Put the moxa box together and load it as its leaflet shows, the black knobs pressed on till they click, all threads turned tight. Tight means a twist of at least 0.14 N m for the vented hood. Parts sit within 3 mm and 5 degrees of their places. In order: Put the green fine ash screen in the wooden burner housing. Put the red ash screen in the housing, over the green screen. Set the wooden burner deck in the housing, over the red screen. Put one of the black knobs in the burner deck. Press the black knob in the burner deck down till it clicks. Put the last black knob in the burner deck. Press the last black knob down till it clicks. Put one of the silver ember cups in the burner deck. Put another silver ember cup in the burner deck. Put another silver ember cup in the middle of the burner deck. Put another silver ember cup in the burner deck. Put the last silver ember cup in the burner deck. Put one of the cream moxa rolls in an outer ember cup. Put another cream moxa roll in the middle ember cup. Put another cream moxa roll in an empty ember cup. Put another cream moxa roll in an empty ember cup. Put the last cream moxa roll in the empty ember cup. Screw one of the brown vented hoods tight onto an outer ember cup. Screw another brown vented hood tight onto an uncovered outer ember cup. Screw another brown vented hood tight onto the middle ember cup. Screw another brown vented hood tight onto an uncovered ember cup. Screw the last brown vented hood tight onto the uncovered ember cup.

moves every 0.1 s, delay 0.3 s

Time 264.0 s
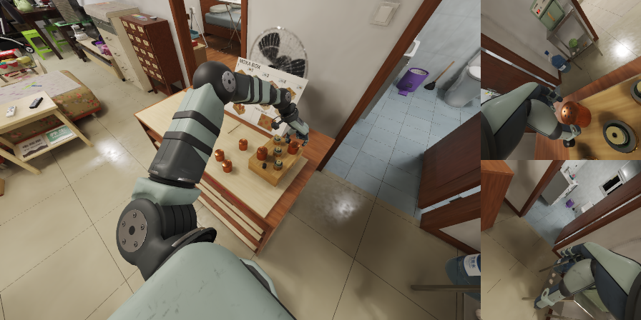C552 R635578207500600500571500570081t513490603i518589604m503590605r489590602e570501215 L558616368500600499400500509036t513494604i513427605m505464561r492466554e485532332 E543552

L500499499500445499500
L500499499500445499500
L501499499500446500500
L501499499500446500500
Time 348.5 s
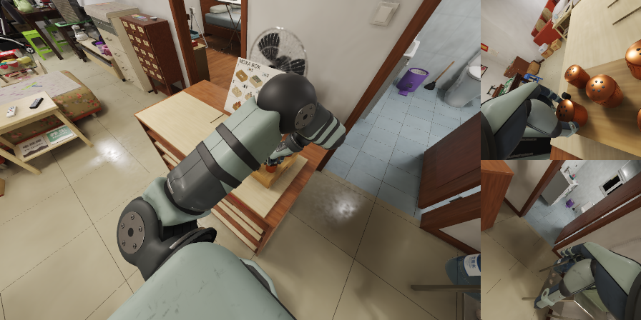C552 R635578207500600500571500570081t513490603i518589604m503590605r489590602e570501215 L532619344500600500600500503026t513488605i513434605m505464562r492466555e518531307 E543552

L498500500500506500500
L498500500500527500500t500489499i501513498m500500497r500500498
L499499500500547500500m500500497r500500498
L499499500501556500500r500500498
L499500500501557500500m500500497r500500498
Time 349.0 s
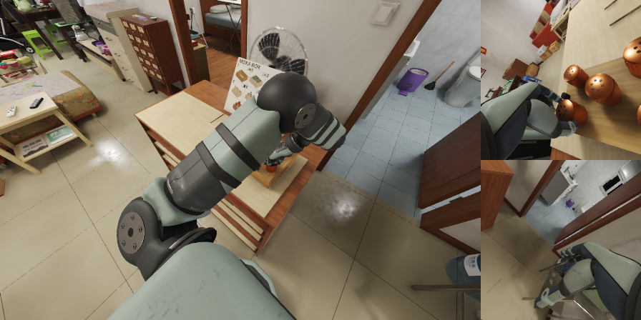C552 R635578207500600500571500570081t513490603i518589604m503590605r489590602e570501215 L531619344500600499599500488025t513487604i512436605m505464559r492466552e518529305 E543552

L499500500500556500500
L499500500500556500500t500489498m500500498r500500498
L499500501500556500500
L499500500500556500500m500499498r500499498
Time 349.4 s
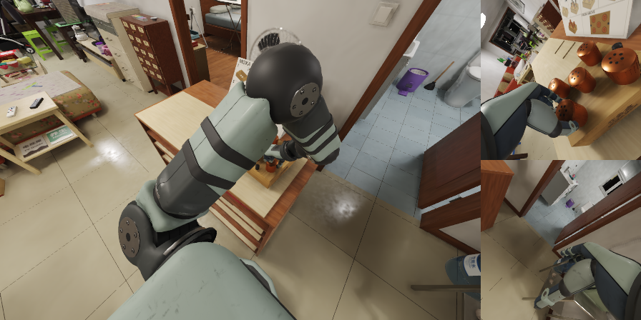C552 R635578207500600500571500570081t513490603i518589604m503590605r489590602e570501216 L531619344499600500559500419025t513487605i512436605m505464555r492466550e512518299 E543552

L499499500500555499500
L499500501501554499500e457490527
L499500501501550500500
L498499501501547500500r499499499
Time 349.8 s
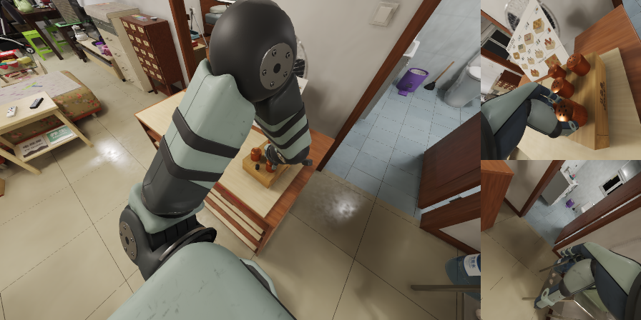C552 R635578207500600500571500570081t513490603i518589604m503590605r489590602e570501216 L531619344499600499483499401025t513487604i512436605m505463553r492465548e499510301 E543552

L498500501500547500500
L498500501500548500500
L498500501500550500500
L499500501500554500500
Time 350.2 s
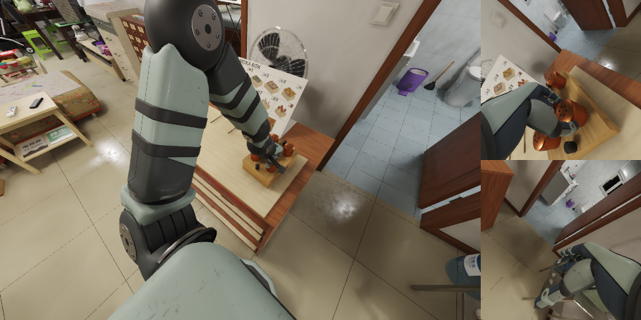C552 R635578207500600500571500570081t513490603i518589604m503590605r489590602e570501215 L532619344500600500424500435025t513487604i512436605m505463553r491464547e478510315 E543552

L499500501501557501500
L499500500501557501500
L499501500500557501500
L499501500500558501500
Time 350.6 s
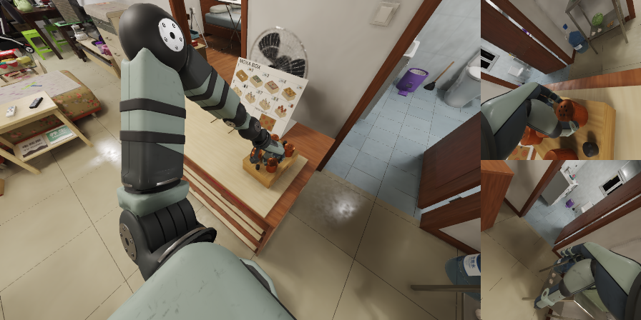C552 R635578207500600500571500570081t513490603i518589604m503590605r489590602e570501215 L532619344500600501401500515025t514487604i512436605m505463553r491464547e468517325 E543552

L498500500500558501500
L498500500500557501500t498489499r500499500
L499501500500557501500
L499500500500557501500
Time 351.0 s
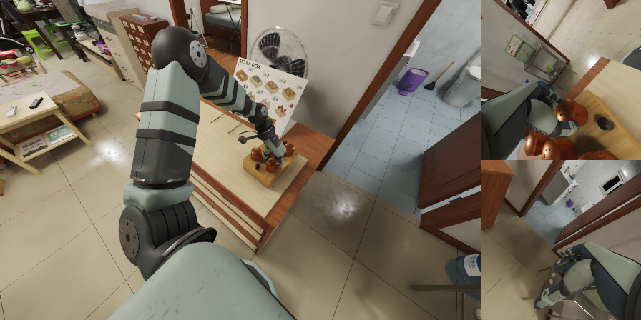C552 R635578207500600500571500570081t513490603i518589604m503590605r489590602e570501215 L532619344501600501436500577025t514487604i512436605m505463553r491464547e478525330 E543552

L499500500501558501500
L499501500501558502500
L499500500501549502500
L499500500501528502500
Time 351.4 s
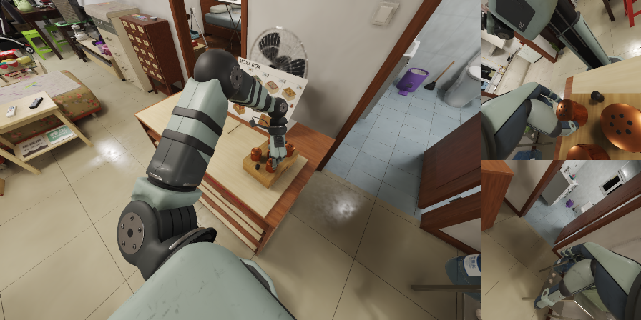C552 R635578207500600500571500570081t513490603i518589604m503590605r489590602e570501215 L532619344502600500512500599025t513486605i512435605m505463553r491463547e494533329 E543552

hold
L499500500
L499500500500500500500
Lt500494499i501508499
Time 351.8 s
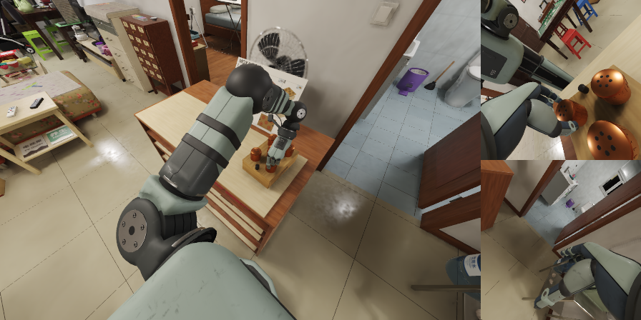C552 R635578207500600500571500570081t513490603i518589604m503590605r489590602e569501215 L531619344500600500554500584025t513487605i512435605m505463553r491463547e505535324 E543552

Lt500499500i500501500
L499499500t500501500i500499500
hold
Lt500501500i500499500
L499499499t500501500
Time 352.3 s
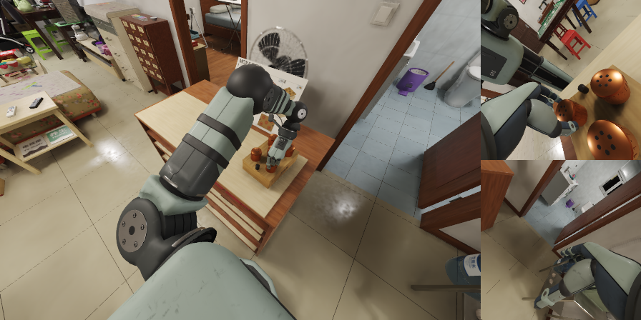C552 R635578207500600500571500570081t513490603i518589604m503590605r489590602e570501215 L532619344500600499554500584027t513488605i512433605m505463553r491463547e505535324 E543552

L499496499500497500500t500504500i500497500
L499491499500490500500t500506500i500494500m500501504r500502503
L498488500500478500500m500500505r501503505
L498492500500461500500i501497500m500500505r501502506
L498497500500449500500i501500500m500500505r500501505
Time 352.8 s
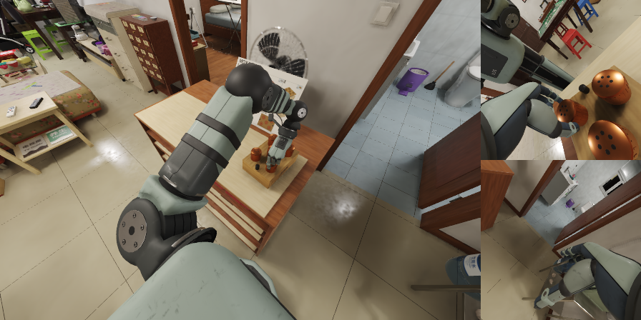C552 R635578207500600500571500570081t513490603i518589604m503590605r489590602e569501215 L532617344500600500549500587032t513491605i512430605m505463554r491464547e503534325 E543552

L498500500500444499500m500500504r500500504
L499499500500444499500m500500503
L499499499500444499500e458482501
L499499499500444499500
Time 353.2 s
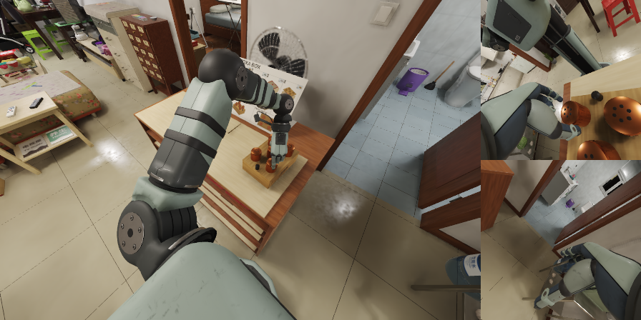C552 R635578207500600500571500570081t513490603i518589604m503590605r489590602e570501215 L532616344500600500485500599036t512494605i513427605m505463561r492466554e488529329 E543552

L499499499500445499500
L499499500500445500500
L500499500500445500500
L500499500500444499500
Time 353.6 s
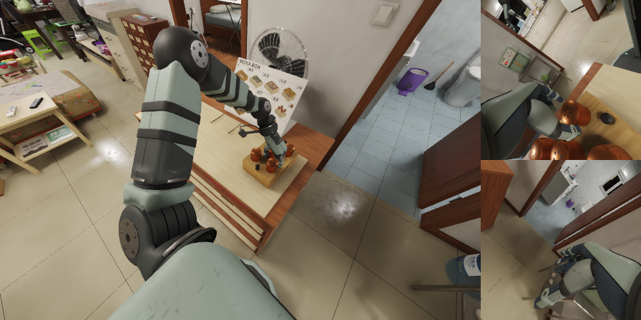C552 R635578207500600500571500570081t513490603i518589604m503590605r489590602e570501215 L532616344500600500418500557036t512494605i513428605m505463562r492466555e472521328 E543552

L500499500500444499500
L500499500501445500500
L500499499501447500500e526486480
L501499499500449499500e526494488
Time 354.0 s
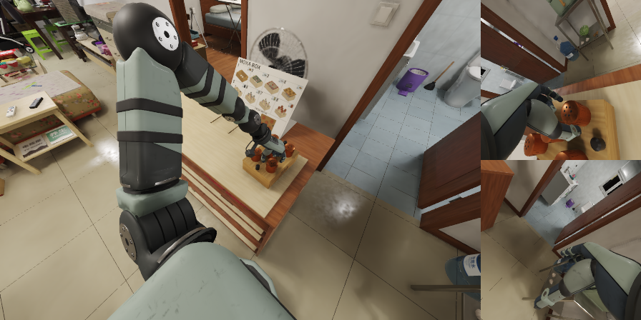C552 R635578207500600500571500570081t513490603i518589604m503590605r489590602e570501215 L532616344500600499402500480036t513494605i513428605m505463562r492466555e467514321 E543552

L500498500500450499500e532500492
L500499500500450499500e546501485
L500499499500448500500
L501500499500446500500
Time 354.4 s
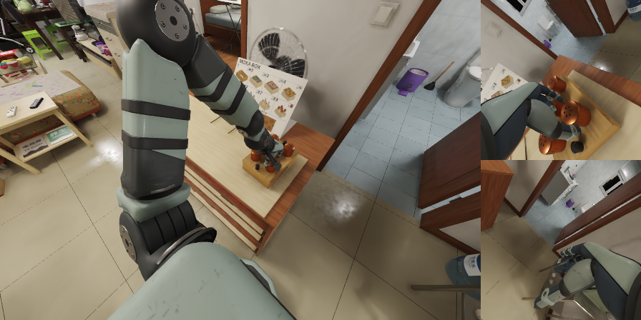C552 R635578207500600500571500570081t513490603i518589604m503590605r489590602e570501216 L531616344499600499441499419036t513494605i513428605m505463562r492466555e478510315 E543552

L501499499500444500500
L500500499500443500500
L499500499500443500500
L498501500500445500500
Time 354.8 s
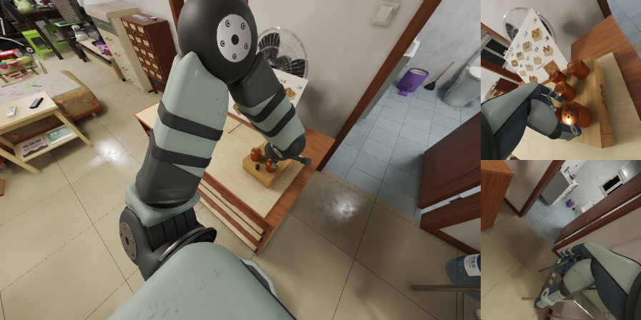C552 R635578207500600500571500570081t513490603i518589604m503590605r489590602e570501216 L531616344500600500513500401036t512494605i513428605m505463562r492466555e499512305 E543552

L498500499500462500500
L499500499500484500500
hold
hold
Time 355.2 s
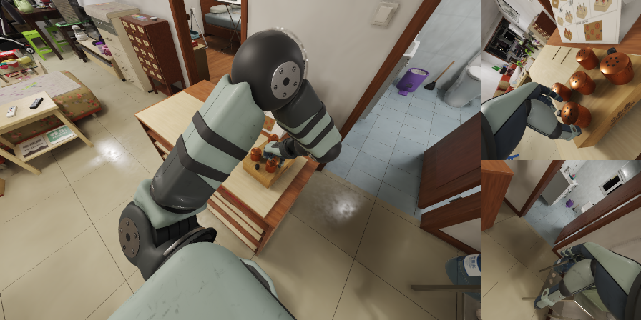C552 R635578207500600500571500570081t513490603i518589604m503590605r489590602e569501215 L531616344499600500576500435036t513494605i513428605m505463562r492466555e510520304 E543552

L497505500i500501500
L498510500t500496500i500504500
L498510500i500505500
L499506500t500496500i500505500
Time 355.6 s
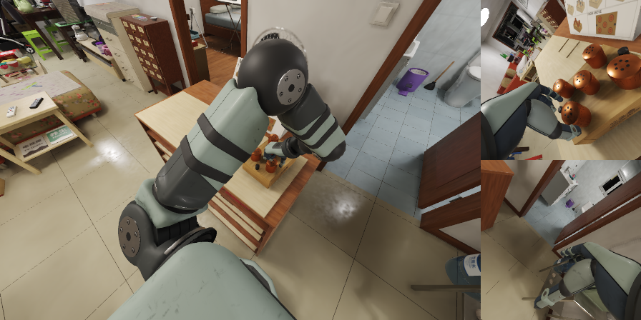C552 R635578207500600500571500570081t513490603i518589604m503590605r489590602e570501216 L532616344499600500577500437036t512494605i513428605m505463562r492466555e511521305 E543552

L498503500t500496500i500505500
Lt500496500i500505500
Lt500496500i499500500
Lt500501500i500501500
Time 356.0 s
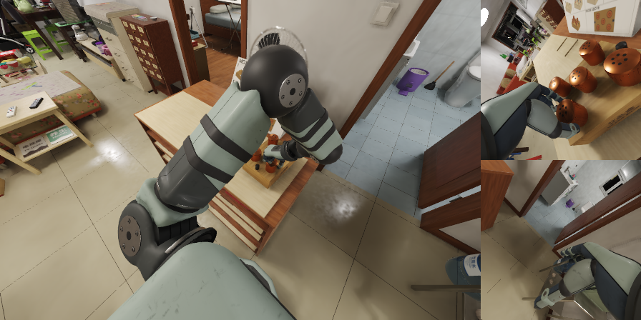C552 R635578207500600500571500570081t513490603i518589604m503590605r489590602e570501215 L531619344499600500577500437029t513490605i513433605m505463562r492466555e512523306 E543552

Lt500491499i501510499m500500499r500500499
Lt501481497i502520496m500500497r500500498
Lt502474494i503526493r500500497
L499500499500503500500m500500497
L499500500500522500500t503473493i503527492m500500497r500500498
L499501500500542500500r500500498
L499501500500553499500m500500497r500500498e475480502
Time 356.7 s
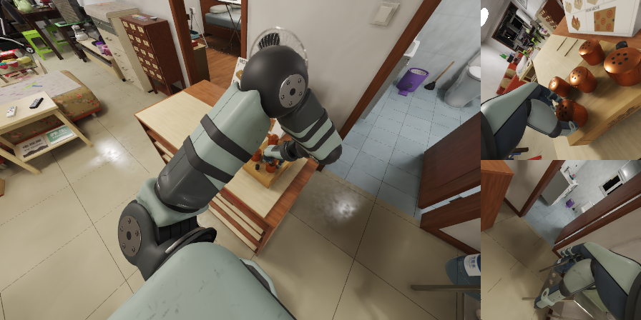C552 R635578207500600500571500570081t513490603i518589604m503590605r489590602e570501215 L531620344499600500577500436024t512487605i513437605m505463559r492466553e512523306 E543552

L499501500500555500500
L499501500500555500500t501474493m500500498r500500498
L499501500500554500500
L499501500500550500500t500474493m500499498r500499498
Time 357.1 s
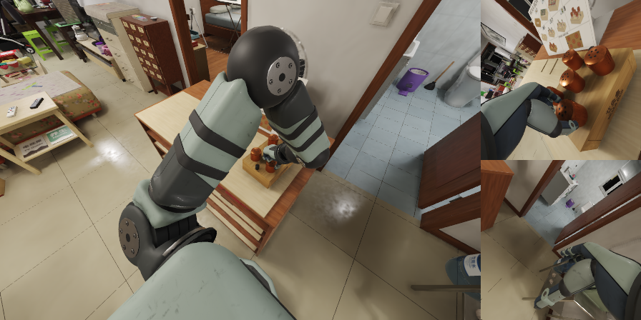C552 R635578207500600500571500570081t513490603i518589604m503590605r489590602e570501216 L531620344499600500528500404024t514486605i512436605m505463556r492466550e503515306 E543552

L498501500500547500500e454497523
L498501501500546500500
L498501500500546500500
L498501501500547500500r500499499
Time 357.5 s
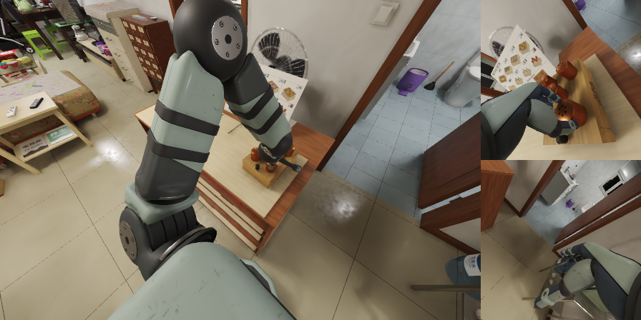C552 R635578207500600500571500570081t513490603i518589604m503590605r489590602e570501215 L532620344499600500448500415024t514486605i512436605m505462553r492465548e484511314 E543552

L498501501500550500500
L498501500500553500500
L499501500500555501500
L499502500500556501500
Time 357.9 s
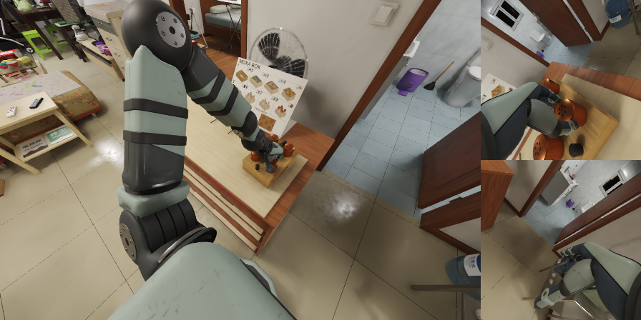C552 R635578207500600500571500570081t513490603i518589604m503590605r489590602e570501215 L532620344500600500409500458024t513486604i512436605m505462553r492465547e465517325 E543552

L498501500500556501500
L498501500500555501500
L498502500500556501500t499475493
L498502500500555501500
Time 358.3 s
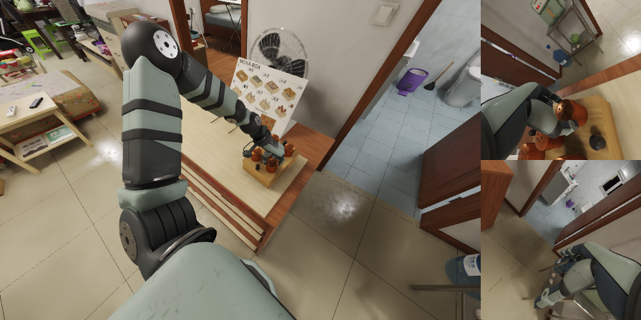C552 R635578207500600500571500570081t513490603i518589604m503590605r489590602e570501215 L532620344501600501406500534024t513486605i512436605m505462553r492464547e467523330 E543552

L498503500500555501500
L499503500500555502500
L499503500500556502500
L498502500500550502500
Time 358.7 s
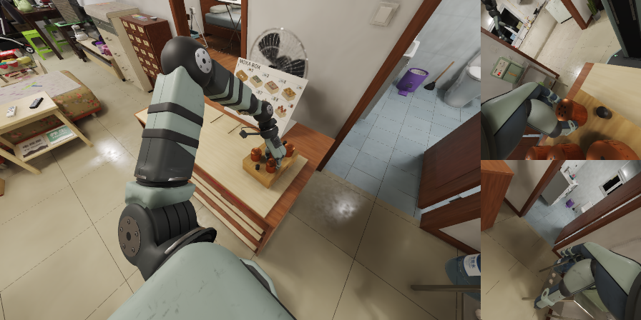C552 R635578207500600500571500570081t513490603i518589604m503590605r489590602e570501215 L532620344502600501458500591024t513486604i512436605m505462553r492464547e482529332 E543552

L498502500500529502500
L498502500501511501500t495475493
Lt491475493i505528491
L497502500
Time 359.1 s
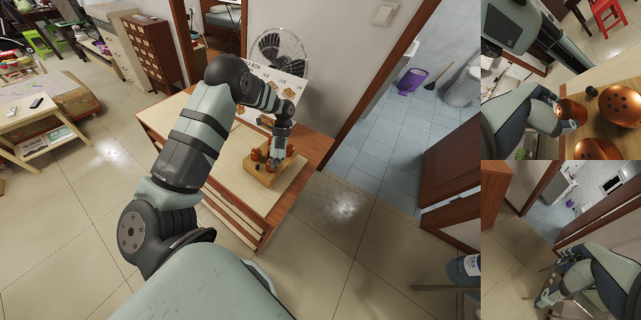C552 R635578207500600500571500570081t513490603i518589604m503590605r489590602e570501216 L532620344501600499528500596024t518485604i511436605m505462553r492464547e498533327 E543552

Lt495484497i503519496
L498501500t499496500i501504500
Lt501500500i500499500
Lt500501500
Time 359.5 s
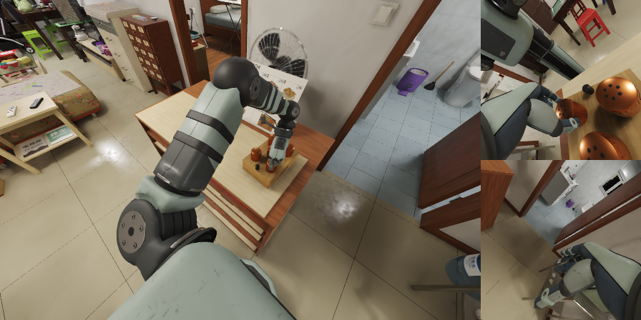C552 R635578207500600500571500570081t513490603i518589604m503590605r489590602e570501215 L532620344501600500531500595024t519486604i511436605m505462553r492464547e499533327 E543552

Li500499500
Lt499501500
L499496500t499503500i500497500
L499488499t497507500i501493500m500501503r500501503
L498479499t496509500i501491500m500500505r500501504
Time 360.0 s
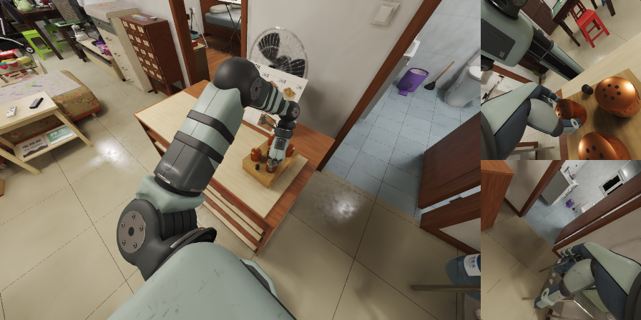C552 R635578207500600500571500570081t513490603i518589604m503590605r489590602e570501215 L531621344501600500532500595027t519488604i511433605m505462553r492464547e499533327 E543552

L497471500t495510500i501491500m500500505r500501505
L493465502m500500505r500501505
L483463506m500501504r500501504
L473465510t499501500m500501503
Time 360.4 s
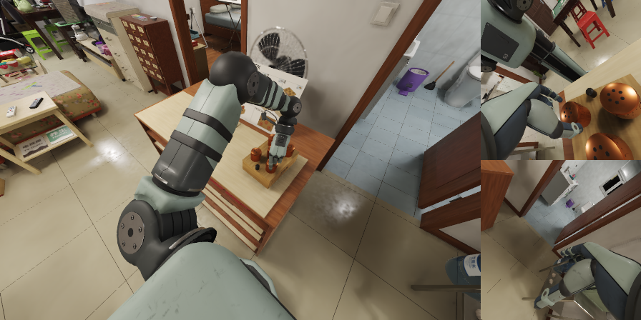C552 R635578207500600500571500570081t513490603i518589604m503590605r489590602e570501215 L531613344500600500532500595041t515496605i512424606m505462557r492465551e496529326 E543552

L467470513t499500500m500500502
L467476513m500500501r500500501
L474482510
L483488507
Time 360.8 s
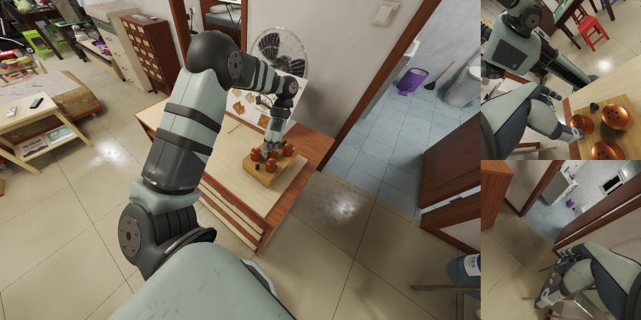C552 R635578207500600500571500570081t513490603i518589604m503590605r489590602e570501215 L522599348500600500532500595045t513500604i512422606m505463562r492466555e487522324 E543552

L492494503
hold
hold
hold
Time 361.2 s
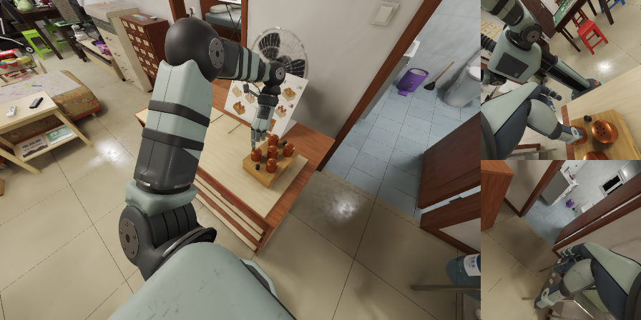C552 R635578207500600500571500570081t513490603i518589604m503590605r489590602e570501215 L515593351500600500532500595045t513500604i512422606m505463562r492466555e482519324 E543552

hold
hold
L499499498
hold
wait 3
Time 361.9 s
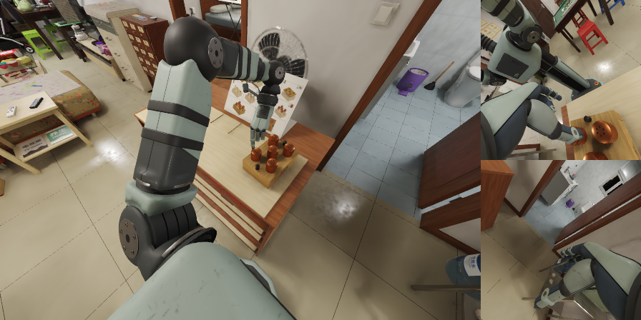C552 R635578207500600500571500570081t513490603i518589604m503590605r489590602e570501215 L515593351500600500532500595045t513500604i512422606m505463562r492466556e482519323 E543552

hold
hold
hold
hold
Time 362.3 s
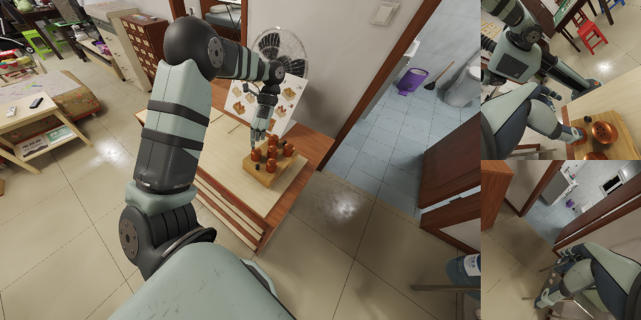C552 R635578207500600500571500570081t513490603i518589604m503590605r489590602e570501215 L515593351500600500532500595045t513500604i512422606m505463562r492466556e482519323 E543552

hold
hold
hold
hold
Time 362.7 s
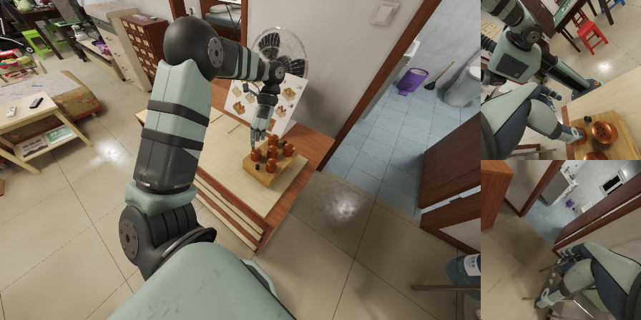C552 R635578207500600500571500570081t513490603i518589604m503590605r489590602e570501215 L515593351500600500532500595045t513500604i512422606m505463562r492466556e482519324 E543552

done
